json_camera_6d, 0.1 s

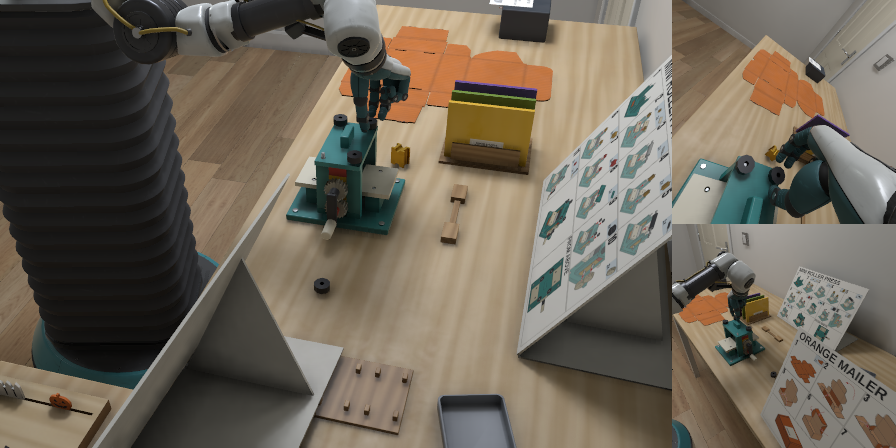R 57 -173 1177, 1 79 61, 46 -54 70, 31, tips 15 24 125, 24 69 125, 6 70 126, -10 40 63, -21 39 58. Base. Camera 720, -1 -79 -61
{"arm": {"position": [0.057, -0.173, 1.177], "rotation": [-0.887, -0.275, 0.370, 0.461, -0.541, 0.703], "gripper": 0.031, "thumb": [0.015, 0.024, 0.125], "index": [0.024, 0.069, 0.125], "middle": [0.006, 0.070, 0.126], "ring": [-0.010, 0.040, 0.063], "little": [-0.021, 0.039, 0.058]}, "base": [0.000, 0.000, 0.000]}

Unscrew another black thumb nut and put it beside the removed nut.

{"arm": {"position": [0.056, -0.174, 1.177], "rotation": [-0.629, -0.470, 0.619, 0.777, -0.391, 0.494], "gripper": 0.030, "thumb": [0.015, 0.024, 0.125], "index": [0.023, 0.070, 0.125], "middle": [0.007, 0.070, 0.126], "ring": [-0.010, 0.040, 0.065], "little": [-0.021, 0.039, 0.059]}, "base": [0.000, 0.000, 0.000]}
